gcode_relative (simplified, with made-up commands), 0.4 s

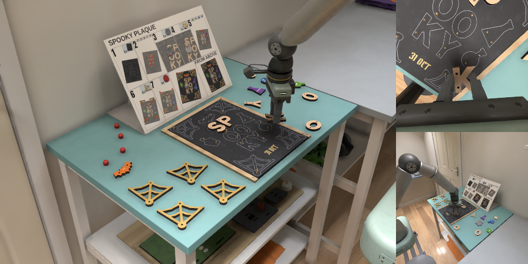R 520 -59 861, 0 0 -100, 73 -68 0, 28. Base. Camera -42 883 1537, 56 -61 -56, -74 -67 -1

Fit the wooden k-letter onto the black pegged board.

G91 G1 X12.3 Y76.9 Z-3.0 A0.0 B0.0 C-31.8 S22.5
